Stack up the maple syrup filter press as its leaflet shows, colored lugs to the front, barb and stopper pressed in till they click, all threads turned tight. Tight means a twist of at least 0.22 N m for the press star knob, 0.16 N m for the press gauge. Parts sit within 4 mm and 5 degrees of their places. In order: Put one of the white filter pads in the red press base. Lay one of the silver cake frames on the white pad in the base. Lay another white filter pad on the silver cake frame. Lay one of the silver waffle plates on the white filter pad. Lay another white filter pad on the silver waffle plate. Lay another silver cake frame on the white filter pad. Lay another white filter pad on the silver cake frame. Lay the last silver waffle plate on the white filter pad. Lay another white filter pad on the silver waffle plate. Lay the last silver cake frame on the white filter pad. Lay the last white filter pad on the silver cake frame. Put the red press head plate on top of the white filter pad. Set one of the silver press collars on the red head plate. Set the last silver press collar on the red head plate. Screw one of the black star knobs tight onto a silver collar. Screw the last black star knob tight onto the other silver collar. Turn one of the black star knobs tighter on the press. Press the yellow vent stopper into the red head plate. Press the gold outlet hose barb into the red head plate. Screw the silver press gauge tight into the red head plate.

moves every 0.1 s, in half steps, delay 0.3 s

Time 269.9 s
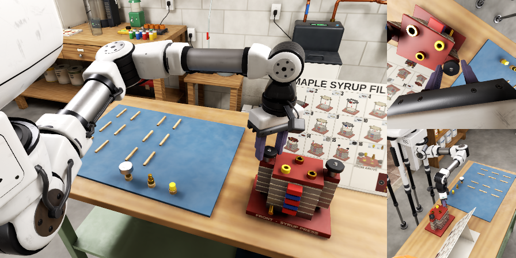C534 R541602366500600500410500456044e455550392

R502500499500386500500
R500500500501386497500
R500498500501384497500
R500500500499384498500
R500498500499384498500
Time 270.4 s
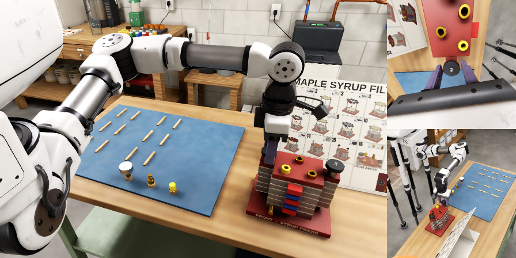C534 R541602366500600500488500401044e454545391

R500500500500386500500e500486496
R500500500500386500500e500500500
R500500500500384500500
R500500500502384499500e500500500
R500498500502384499500e501506502
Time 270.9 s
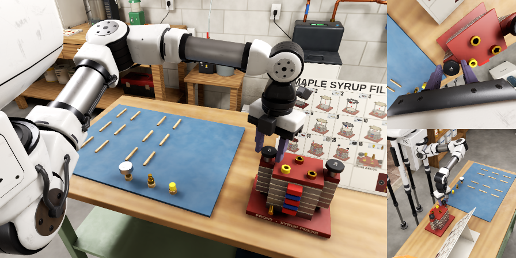C534 R541602366500600500577500437044e454538389

R500502500499386498500
R501500502499386498500
R500500500500398500500
R499498498500438500500
R500500500500476500500
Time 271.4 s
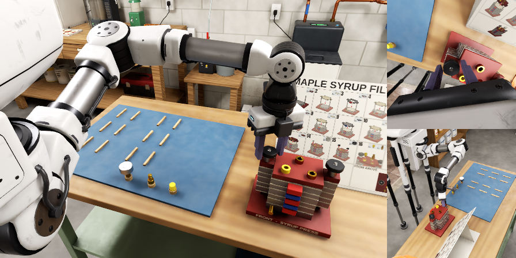C534 R541602366500600500595500531044e454539389

hold
hold
R500500500500502500479
hold
hold
